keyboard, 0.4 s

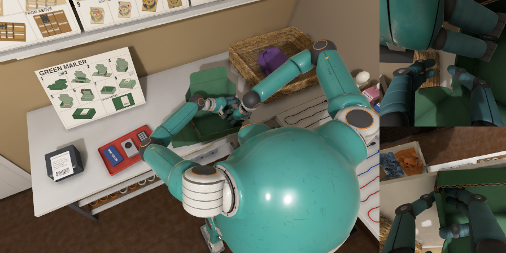R 250 902 637, -5 98 20, -95 2 -30, 13, tips 0 -17 144, 12 13 146, -12 13 143. L 239 842 688, 84 46 28, -44 89 -14, 23, tips 0 18 144, 12 -22 146, -12 -22 147. Base. Camera 936, 1 83 56, 100 -2 0

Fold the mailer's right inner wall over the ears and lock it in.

R> z15 thumb 0 -3 1 index 0 4 0 middle 0 5 2 L> z38 thumb 0 3 -1
